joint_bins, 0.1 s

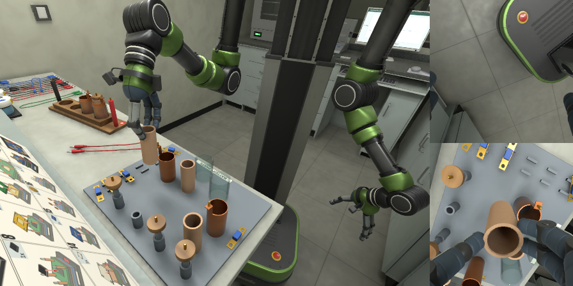R joints 17 1 128 18 -92 158, 467 -306 1061, 0 1 -100, -98 -19 0, 32, tips 0 -24 145, 12 24 146, -12 25 147. L joints 46 -12 69 -1 -106 0, 166 315 674, -11 -10 -99, -69 -71 15, 126, tips 0 75 145, 12 -74 147, -12 -74 147. Torso joints 733. Base. Camera 842 -7 1337, -79 -26 -56, -35 94 6

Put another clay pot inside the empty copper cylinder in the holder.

141 128 132 134 121 124 34 128 128 128 128 128 128 128 128 128 128 128 128 128 128 128 255 128 128 128 128 128 128 128 128 128 128 128 128 128
